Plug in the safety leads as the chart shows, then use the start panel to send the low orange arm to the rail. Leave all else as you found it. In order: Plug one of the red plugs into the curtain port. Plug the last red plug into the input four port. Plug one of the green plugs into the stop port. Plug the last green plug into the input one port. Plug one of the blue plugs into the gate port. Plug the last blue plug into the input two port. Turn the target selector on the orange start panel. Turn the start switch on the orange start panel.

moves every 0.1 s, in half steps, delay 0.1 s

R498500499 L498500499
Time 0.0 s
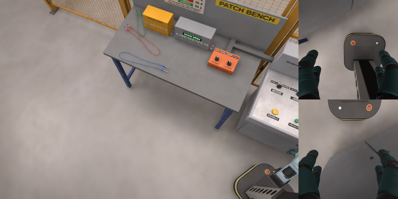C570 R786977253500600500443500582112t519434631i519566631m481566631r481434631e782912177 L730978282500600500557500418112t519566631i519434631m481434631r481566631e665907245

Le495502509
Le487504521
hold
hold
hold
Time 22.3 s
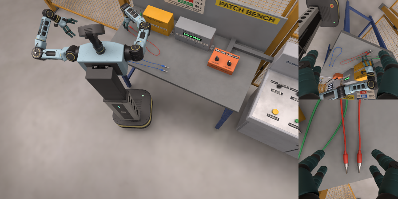C570 R406923581500600499427499432090t519447631i519553631m481553631r481447631e448860517 L300863535552585499502500600112t519566631i519434631m481434631r481566631e251843467

hold
R503500497502500501500
hold
hold
R501504498t500505500i500493500m500494500r500506500
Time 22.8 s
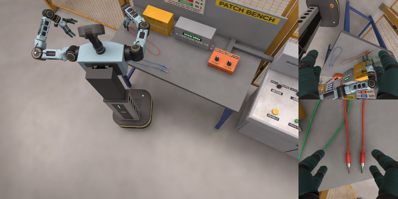C570 R407924582500600500427500432090t519447631i519553631m481553631r481447631e447860517 L300863535552585499502500600112t519566631i519434631m481434631r481566631e251843467

R501510498500498500500t500511496i500487493m500488495r500512495
R501520498t500511494i500487491m500488493r500512493
R502528499500496500500t500515486i500482483m500485486r500515486
R502532499t500516484i500485485m500485484r500515484
R502534499502496501500t500513486i500488488m500487486r500513486
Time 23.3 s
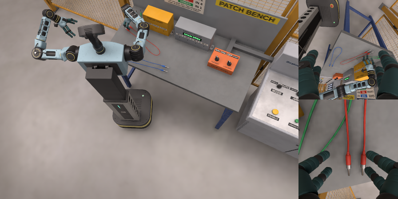C570 R406927583500600500428500431061t519461625i519538622m481539625r481461625e445861517 L300863535552585499502500600112t519566631i519434631m481434631r481566631e251843467

R501534498t500509491i500492492m500491490r500509490
R503532497500498500500t500508496i500492496m500492495r500508495
R502528499t500502499i500497499m500497499r500503499
R501526496t500507496i500489494m500488494r500512494
R501526496t500502499i500498499m500497499r500503499
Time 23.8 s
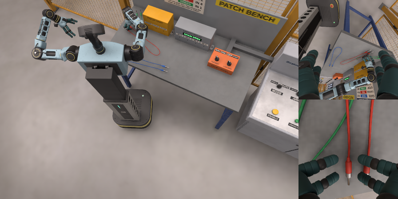C570 R407935583500600500429500429029t519477610i519522610m481524610r481476610e442863516 L300863535552585499502500600112t519566631i519434631m481434631r481566631e251843467

R501526496t500507496i500491495m500491494r500509494
R503520497t500499501i500503502m500502501r500498501
R502514499
hold
hold
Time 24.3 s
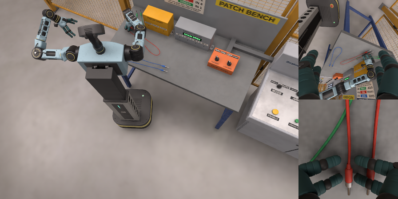C570 R407940583500600500429500430021t519481608i519518608m481518608r481482608e439865516 L300863535552585499502500600112t519566631i519434631m481434631r481566631e251843467

R501500496r500499501
Rm500501501
Rm500502501
hold
Rm500502501
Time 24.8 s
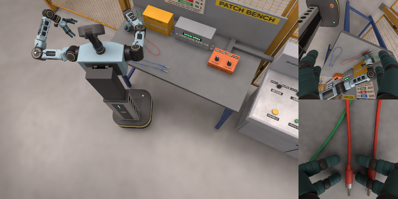C570 R406940583500600500429500429024t519479609i519520609m481520608r481480609e438865516 L300863535552585499502500600112t519566631i519434631m481434631r481566631e251843467

R503498497t500502500i500498500m500499501r500502500
R503496497t500505500i500495500m500496501r500505500
hold
R501498496t500505500i500495500m500495500r500505500
Rt500505500i500495500m500495500r500505500
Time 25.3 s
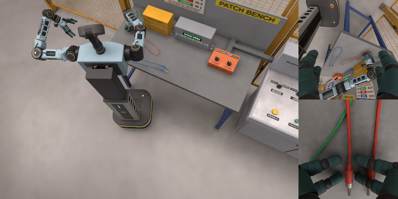C570 R407940583500600500429500430017t519483609i519517609m481518609r481483609e439865516 L300863535552585499502500600112t519566631i519434631m481434631r481566631e251843467

Rt500505500i500495500m500495500r500505500
Rt500505500i500495500m500495500r500505500
Rt500505500i500495500m500500499r500499500
Rt500505500i500495500m500501499
Rt500505500i500495500
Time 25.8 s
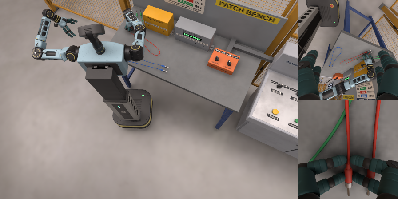C570 R406940583500600500429500429003t519491609i519510609m481514610r481487610e439865516 L300863535552585499502500600112t519566631i519434631m481434631r481566631e251843467

Rt500505500i500495500
Rt500501499i500498498m500498499r500502499
Rt500503497i500495496m500495498r500505498
Rt500505496i500492494m500492496r500508496
Rt500506495i500491493m500492495r500508495
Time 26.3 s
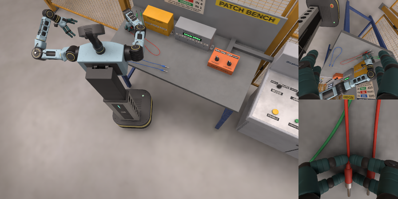C570 R406940583500600500429500429000t519493610i519509610m481514609r481487609e439865516 L300863535552585499502500600112t519566631i519434631m481434631r481566631e251843467

Ri500491494m500493496
R503498497
R506498495t500505496
hold
hold
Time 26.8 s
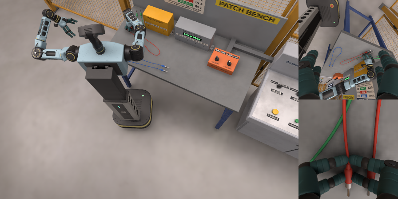C570 R407940583500600500429500429000t519493609i519508609m481513608r481488609e439865516 L300863535552585499502500600112t519566631i519434631m481434631r481566631e251843467

hold
hold
R503492497
R503482497
R503462497
R501444496
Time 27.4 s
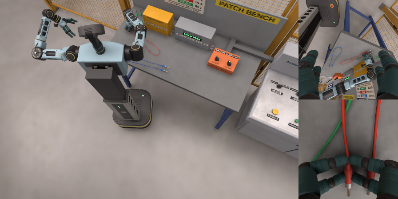C570 R407939583500600500429500429000t519493609i519508609m481513608r481488609e440865516 L300863535552585499502500600112t519566631i519434631m481434631r481566631e251843467

R501438496
R503444497
R502464499
hold
hold
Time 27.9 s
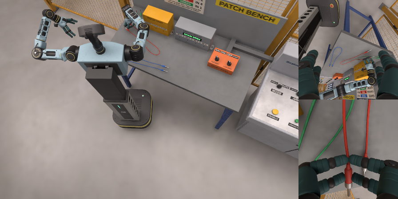C570 R407928583500600500429500429000t519493609i519508609m481513608r481488609e446862517 L300863535552585499502500600112t519566631i519434631m481434631r481566631e251843467

R501498496
hold
hold
R498492487
R491486476
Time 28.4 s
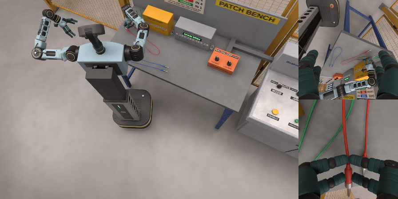C570 R407927583500600500429500429000t519493609i519508609m481513608r481488609e445861517 L300863535552585499502500600112t519566631i519434631m481434631r481566631e251843467

R481472459
R476462442
R477456430500504500500
R487456427499512502500e550496488
R511466430498526501500
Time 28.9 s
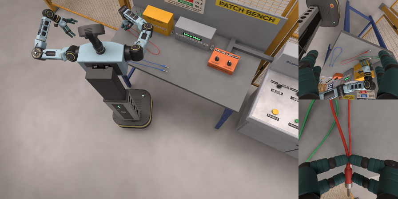C570 R402921572500600501428501430000t519493609i519508609m481512608r481488609e453862515 L300863535552585499502500600112t519566631i519434631m481434631r481566631e251843467

R539480434498538501500
R566494443498550501500
R585502447496558501500
R594504451496564501500
R597506450496566499500
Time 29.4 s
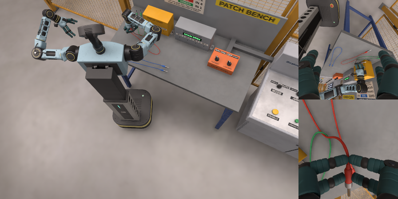C570 R413918559500600501409500458000t519493609i519508609m481512608r481488609e468863509 L300863535552585499502500600112t519566631i519434631m481434631r481566631e251843467

R596506452498566499500
R596506452498566499500
R596506452498564499500i500493495
R596506452498564501500
R594508451498564501500
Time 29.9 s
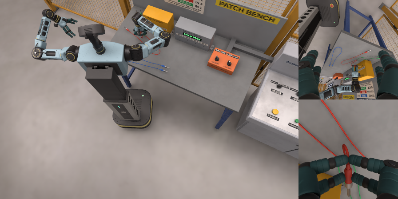C570 R434919549500600500400500506000t519493609i519507609m481512608r481488609e485864495 L300863535552585499502500600112t519566631i519434631m481434631r481566631e251843467

R591508457498560501500
R580514470498550499500
R569520487498538499500
R551526505498524499500
R536528519498514499500e499500504
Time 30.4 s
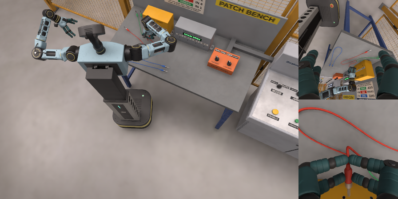C570 R452922543499600499410499544000t519493609i519507609m481512608r481488609e496860481 L301863535552585499502500600112t519566631i519434631m481434631r481566631e251843467

R521524521
R512516516
R506508508
hold
hold
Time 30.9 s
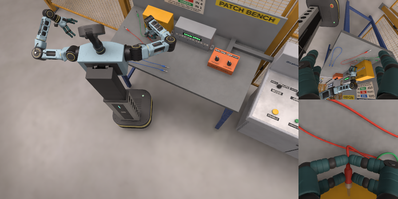C570 R455927547499600498412500548000t519493609i519507609m481512608r481488609e495861482 L300863535552585499502500600112t519566631i519434631m481434631r481566631e251843467

R501500498
hold
hold
hold
hold
